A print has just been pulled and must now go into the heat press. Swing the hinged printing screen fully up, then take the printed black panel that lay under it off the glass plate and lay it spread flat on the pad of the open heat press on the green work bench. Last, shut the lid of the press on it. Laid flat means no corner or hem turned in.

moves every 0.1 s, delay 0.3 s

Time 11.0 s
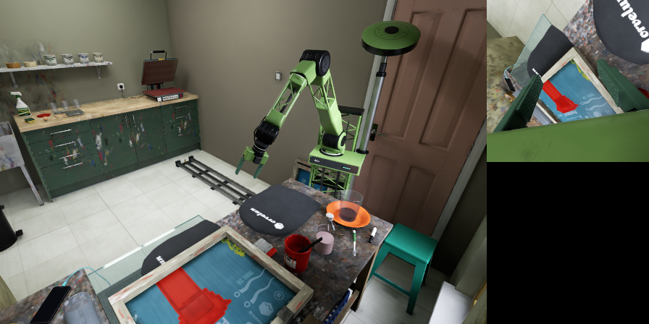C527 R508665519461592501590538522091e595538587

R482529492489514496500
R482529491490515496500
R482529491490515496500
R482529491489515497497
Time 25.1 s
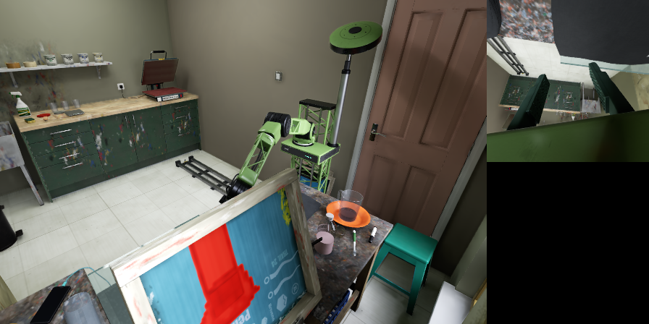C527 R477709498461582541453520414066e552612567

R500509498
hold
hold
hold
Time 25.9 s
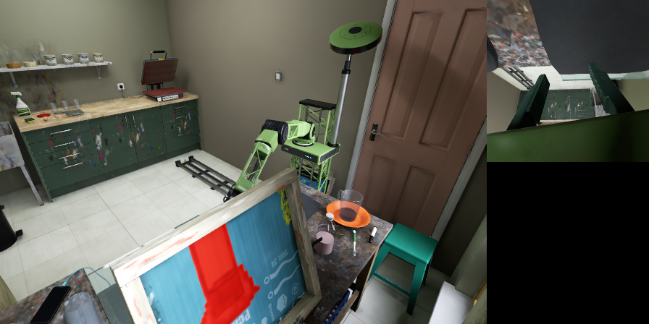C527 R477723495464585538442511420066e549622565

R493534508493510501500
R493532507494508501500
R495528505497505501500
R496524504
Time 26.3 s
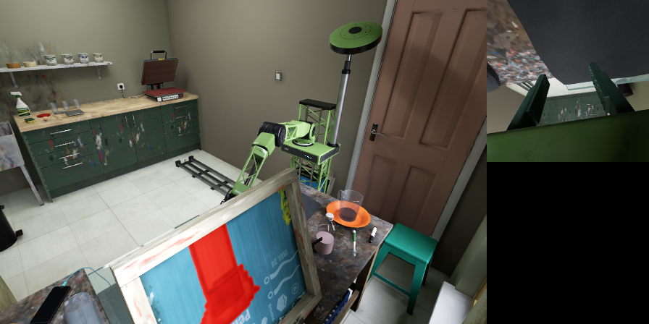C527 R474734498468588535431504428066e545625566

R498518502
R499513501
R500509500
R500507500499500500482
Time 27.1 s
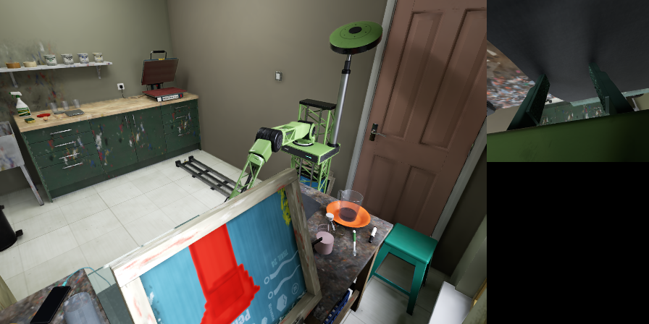C527 R472748500469589533427500432063e542633565

R498510502500500500490
R498510502500500500490
R498511502501500500490
R498510502500500500490
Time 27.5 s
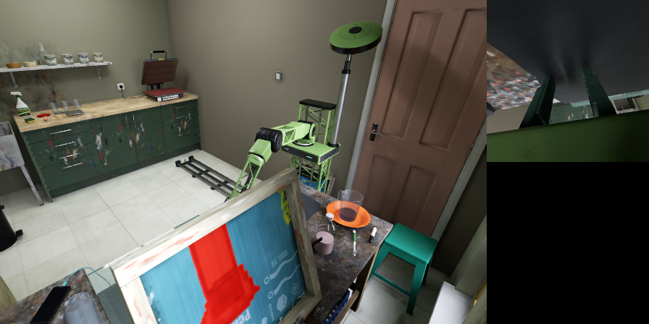C527 R472749500469589533427500432042e541634565

R499510502500500500490
R499509502500500499490
R499508501500500499490
R500507501500500500492
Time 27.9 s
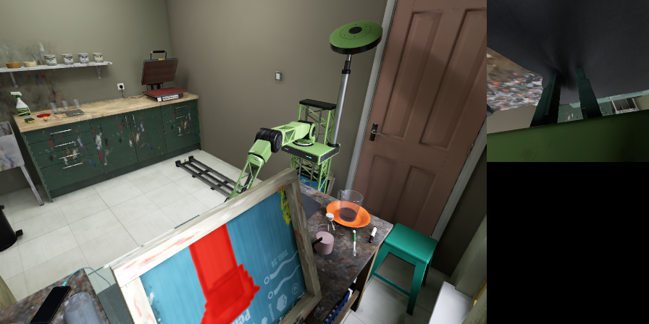C527 R471750501469589533427499432022e541634566

R500506501501500500494
hold
R499505500500500500495
hold
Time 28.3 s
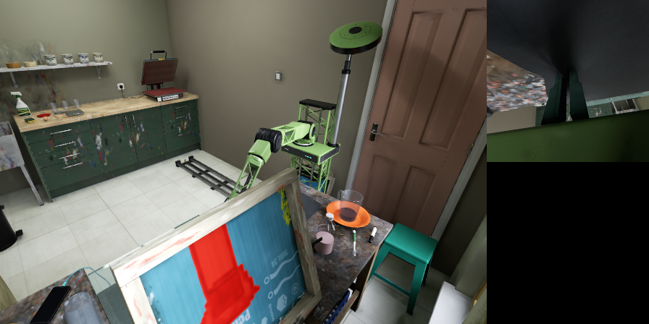C527 R471750501469589533427500432006e541634566

R499504500
R499500500
R499493500
R500479498500499500500
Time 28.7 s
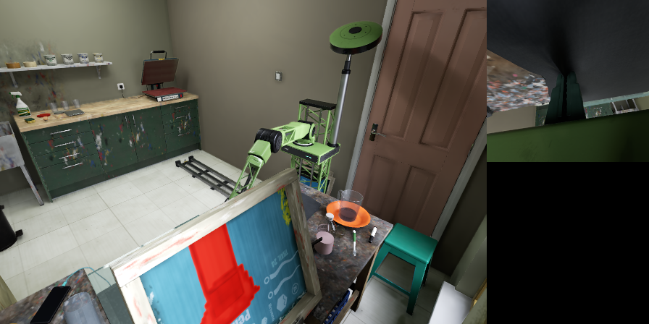C527 R471750501469589533427500432002e541635566

R501464496500497500500
R502455493499493500500
R503450490499489500500
R506447489499486500500
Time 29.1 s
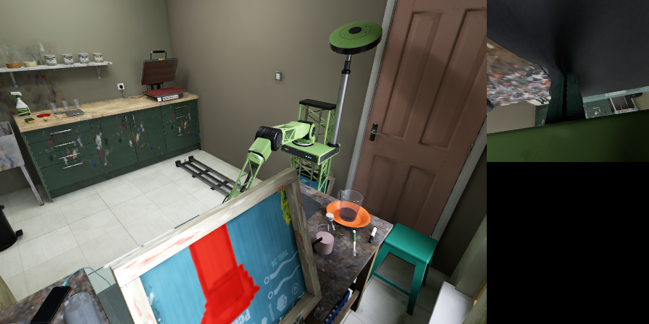C527 R471742500468589533428500430002e542629567

R508446487499484500500
R509446487498483500500
R510447487498482500500
R510447487498482500500
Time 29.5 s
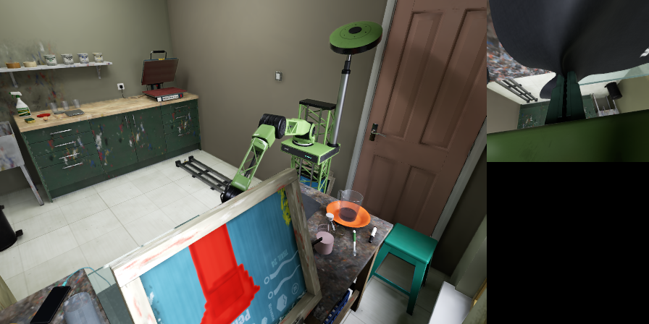C527 R473723496463589525441499419002e546615569

R511446486498482500500
R511446486498482500500
R512447487498482500500
R513447488498482500500
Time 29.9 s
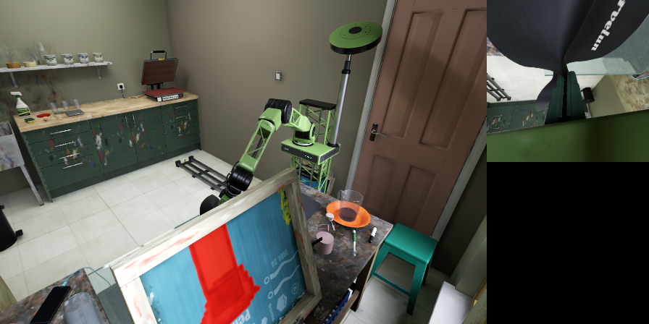C527 R477699490458590512464496407002e553596575

R515447490498482500500
R517448492498482500500
R517448493498482500500
R518447493498482499500
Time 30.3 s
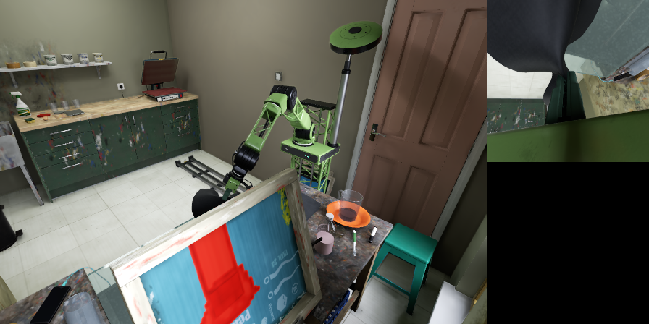C527 R483676485456590498491493401002e559580581

R519447493498482499500
R519447493498482500500
R519447493498482500500
R519448493498482500500
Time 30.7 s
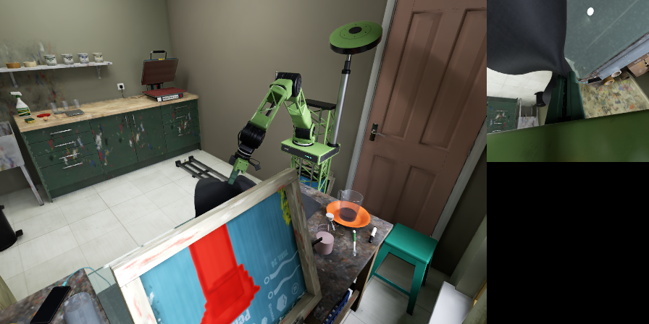C527 R491653482459590484518490402002e565565590

R519448493498483500500
R518449493498483500500
R517454494498484500500
R513465496499488500500
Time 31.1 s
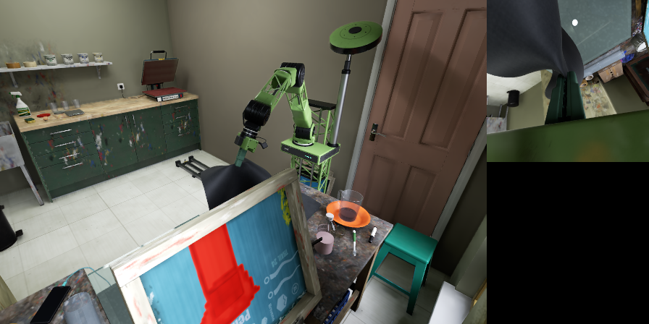C527 R499630479465589471543488411002e571553598

R509477497499492500500
R503490498
hold
R500500500
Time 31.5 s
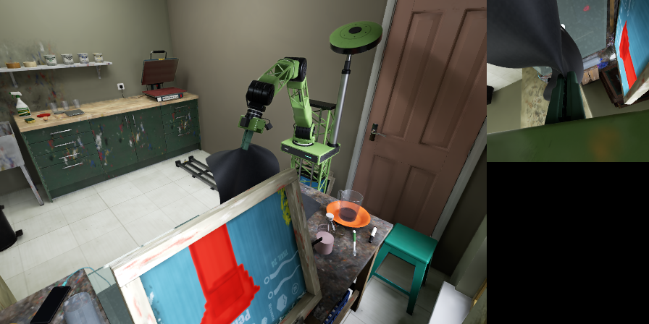C527 R506611476472588462562486422002e574547604

hold
hold
hold
hold
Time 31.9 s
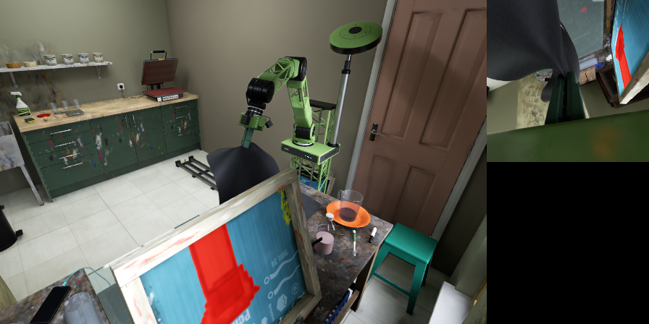C527 R506610476472588462562486423002e574547605

hold
hold
B500499499
B500497497
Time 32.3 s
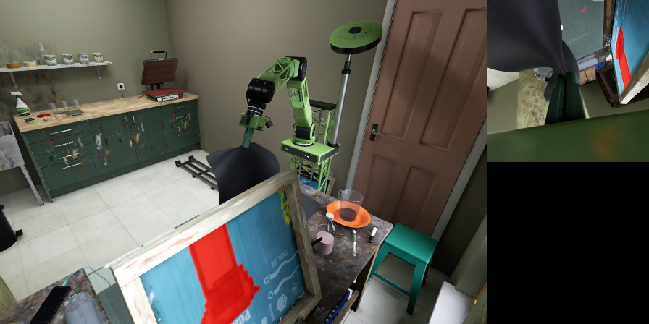C527 R506610476472588462562486423002e574547604

B500494495
B500491493
B500488491
B500485488
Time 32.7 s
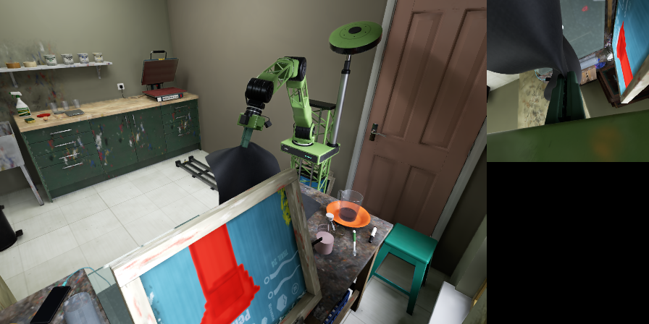C527 R504610478472588462562486422002e573547605

B501483486
B501480485
B500478483
B501475481
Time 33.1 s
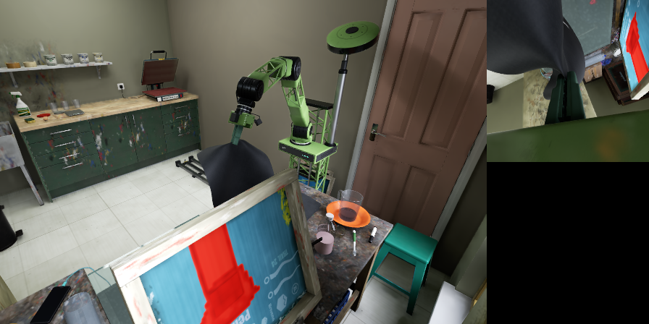C527 R491610488471588463559486420002e564547612

B502472479
B503469478
B504467476
B504464474
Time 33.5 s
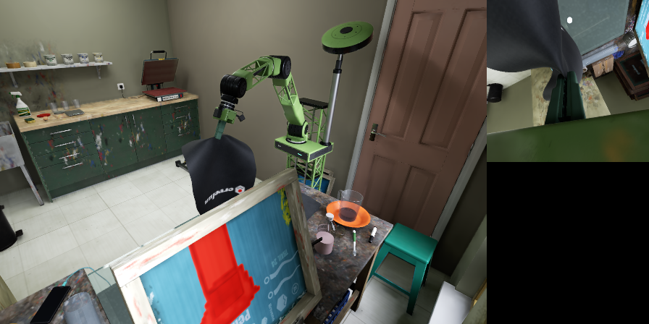C527 R473610501469588464555486418002e554546621

B505461472
B506458470
B508455469
B510453468
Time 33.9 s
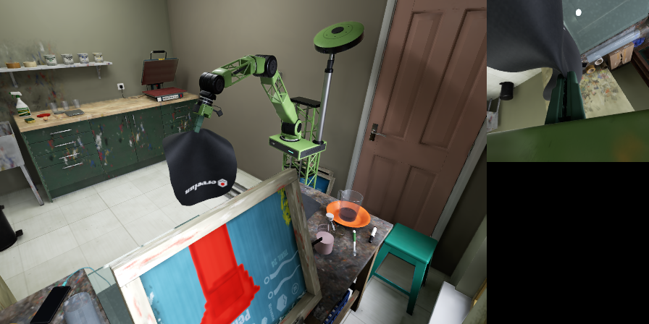C527 R442610528466588467548486413002e531547642

B511451466
B513449465
B515446464
B517444462
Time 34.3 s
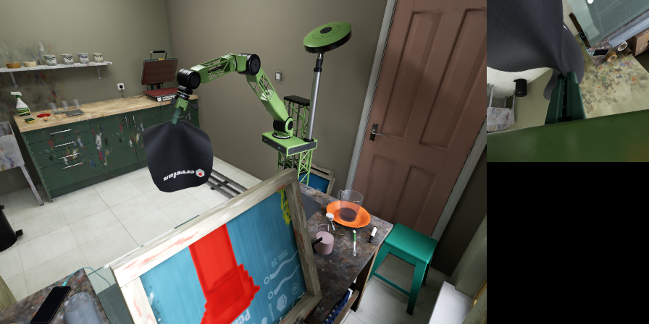C527 R411610556463588470540486409002e513547659

B520442461
B522441461
B524439460
B527438459
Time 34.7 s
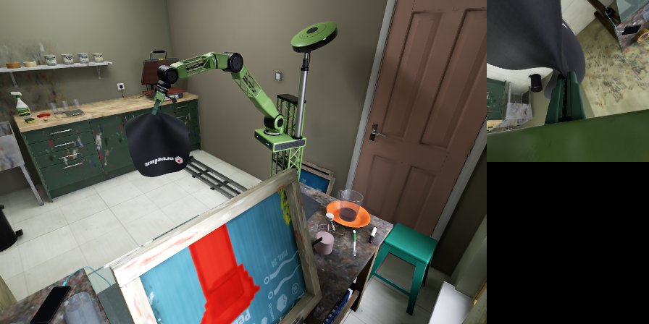C527 R372610597460588474530486406002e486547687

B531438458
B533438457
B535437456
B538437456
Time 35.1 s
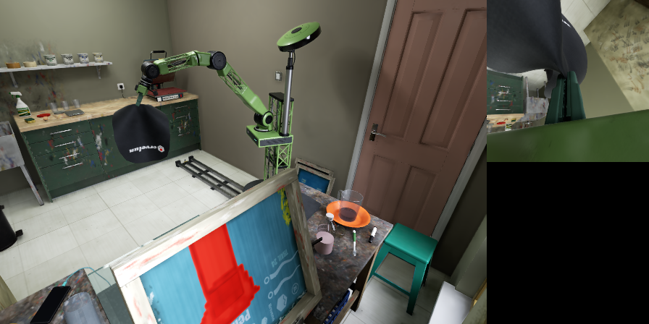C527 R331610645457588479518486403002e456546720

B541437456
B543438456
B546439455
B548441455
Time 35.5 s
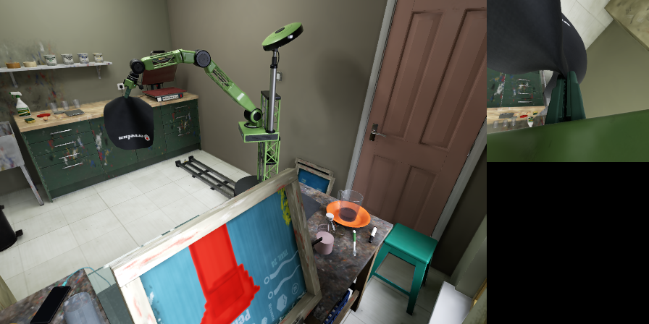C527 R291610700455588485505486401002e425546758

B550443455
B552445456
B553446456
B555448456
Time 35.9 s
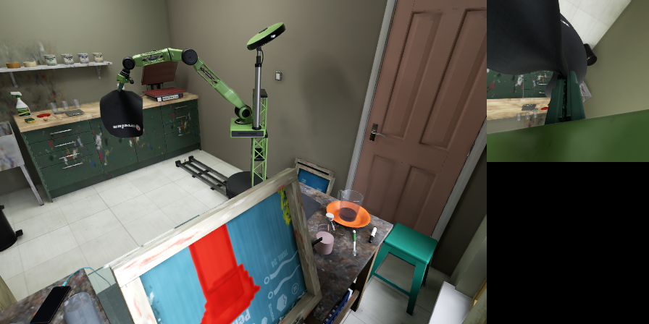C527 R254610759454588491491486401002e395547799

B556452456
B556454457
B556456457
B557459458
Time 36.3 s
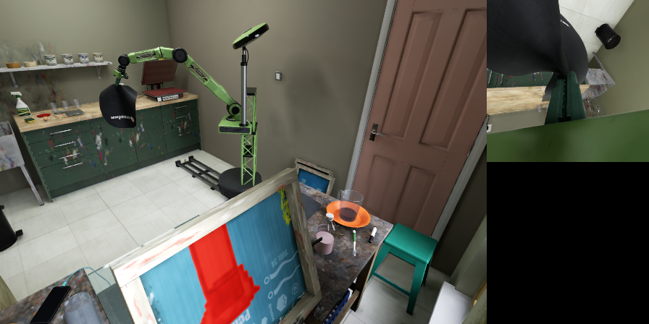C527 R222610819453588498478486403002e367547840

B557463459
B556466460
B555468460
B554471461
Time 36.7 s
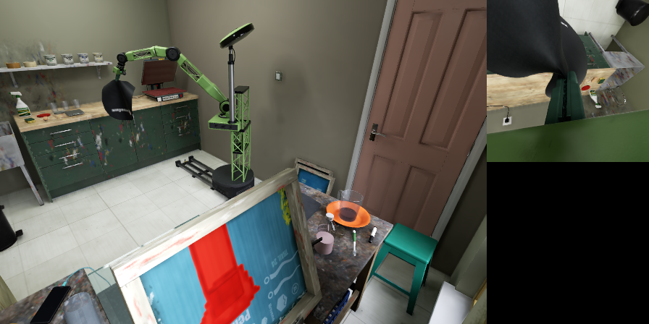C527 R196610878453588504466486407002e344546880

B553474462
B551476464
B550478465
B548481466
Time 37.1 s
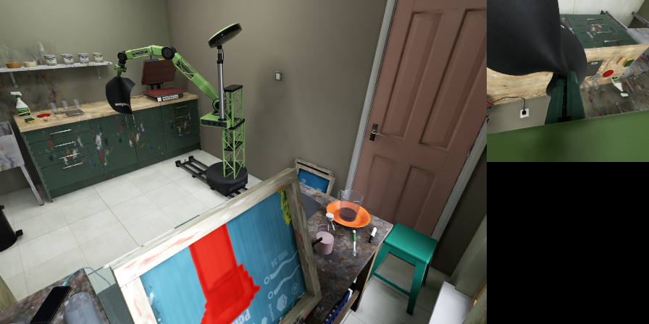C527 R177610931454588510455486412002e324547916

B546484468
B543486469
B541487471
B538489472
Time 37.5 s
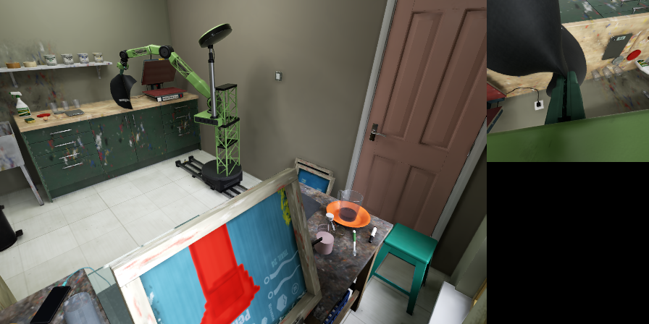C527 R163610982455588515445486418002e306547955

B536490474
B533492476
B531494477
B528494479
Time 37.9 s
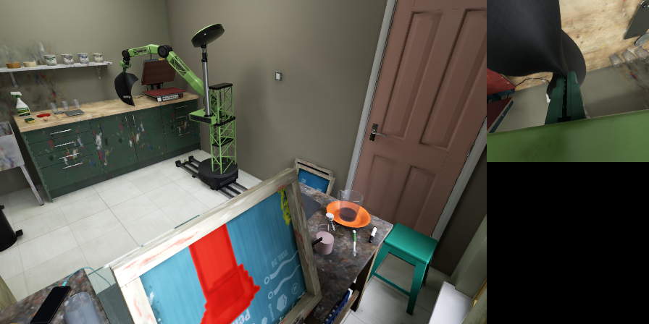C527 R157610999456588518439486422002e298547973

B525495481
B523497483
B520497485
B517497487
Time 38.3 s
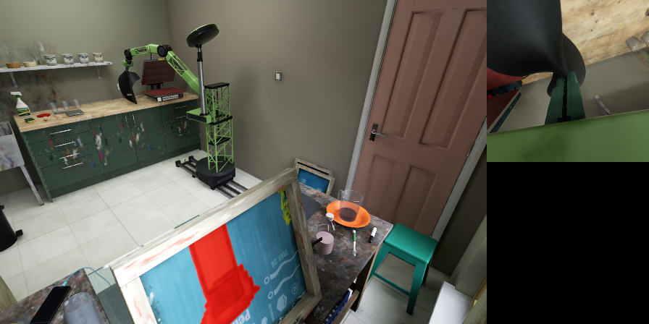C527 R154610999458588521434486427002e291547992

B514498489
B512499491
B509499493
B507499495
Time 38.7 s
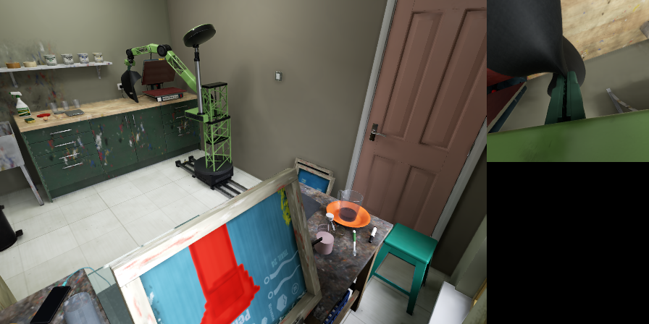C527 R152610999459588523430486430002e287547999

B504500497
hold
hold
hold
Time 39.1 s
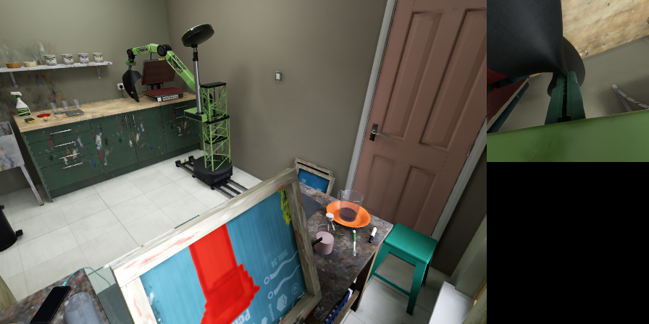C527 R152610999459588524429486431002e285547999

hold
hold
hold
hold
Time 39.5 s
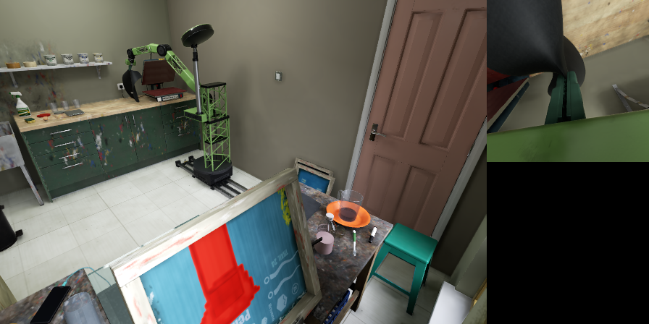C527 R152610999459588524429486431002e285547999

hold
R497503504
R494508509499500501500
R490516517
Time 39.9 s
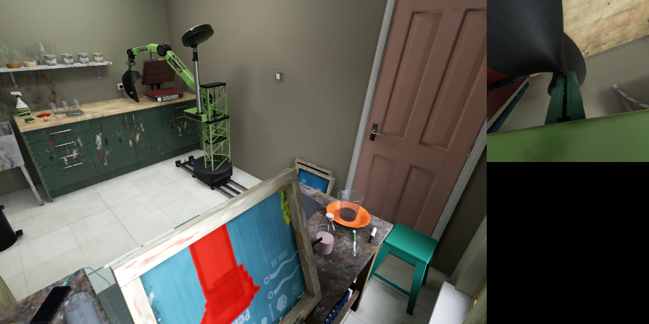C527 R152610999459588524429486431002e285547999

R488521524498500502500
R488528530499501502500
R493532534500501502500
R501534535502500502500
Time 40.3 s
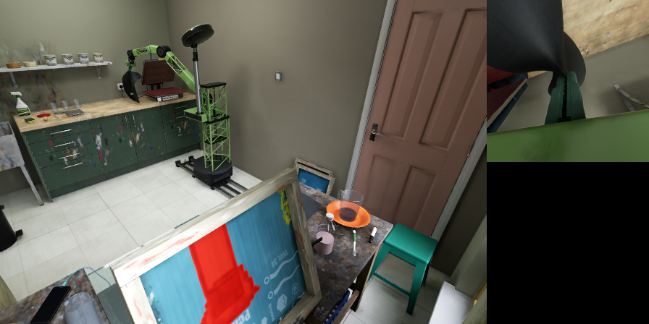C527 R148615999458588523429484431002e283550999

R510535535503501502500
R517534534504501501500
R522534532504501499500
R526534531505501498500
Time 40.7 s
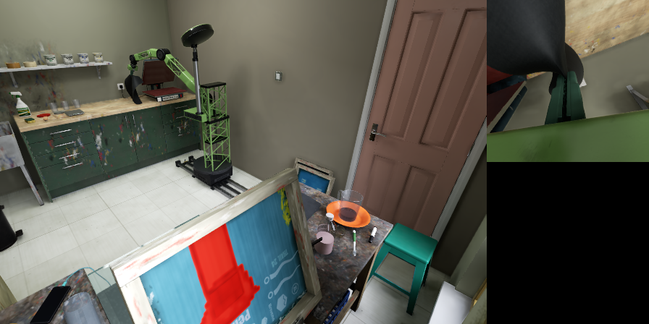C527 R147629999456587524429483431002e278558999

R528533531505500498500
R531529531505500498500
R533525532505500497500
R535519533504501497500
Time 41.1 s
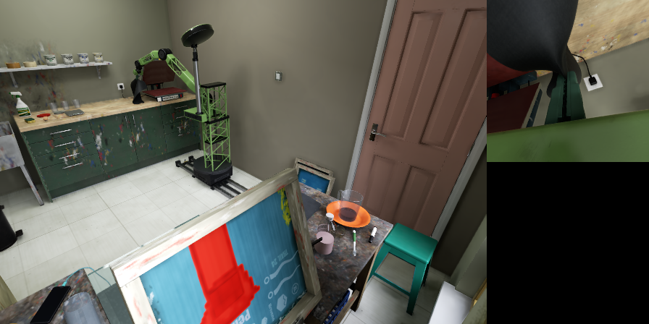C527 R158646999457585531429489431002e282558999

R536515535504501496500
R538511537504500496500
R538508536504500496500
R539506537504501496500
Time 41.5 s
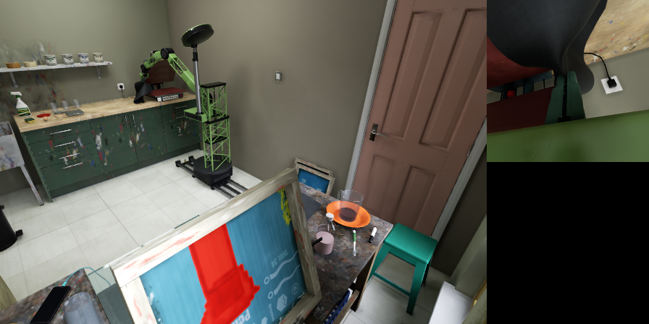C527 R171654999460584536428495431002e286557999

R539506538503501496500
R539505537502500496500
R539503538502500496500
R538503537502500497500
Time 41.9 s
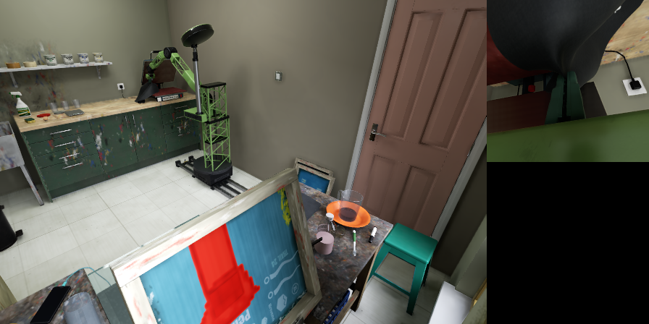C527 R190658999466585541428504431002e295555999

R538504537502500497500
R539505537502501497500
R539506536
R538508536501500498500
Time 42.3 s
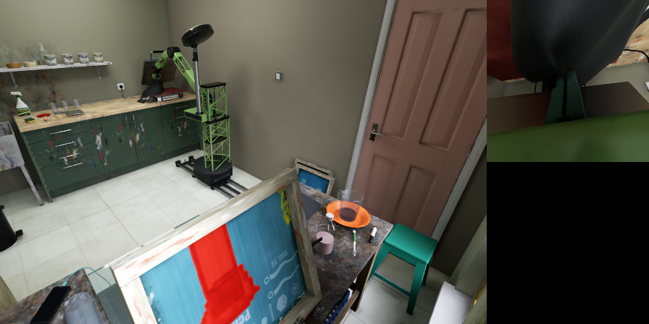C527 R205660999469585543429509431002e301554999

R537509536500500498500
R536512536499500499500
R536514534498500500500
R532515530498500501500
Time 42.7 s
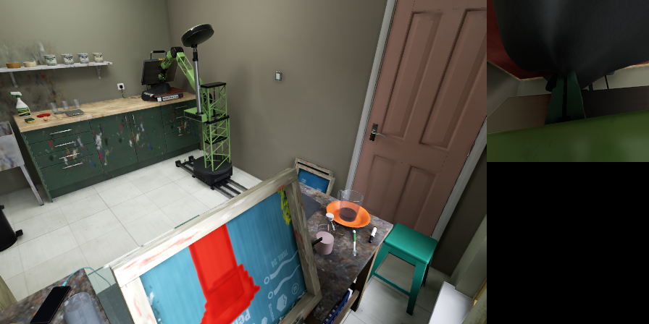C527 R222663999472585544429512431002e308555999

R526514525498501501500
R519510517498501501500
R512506511498500500500
R506503505499500500500
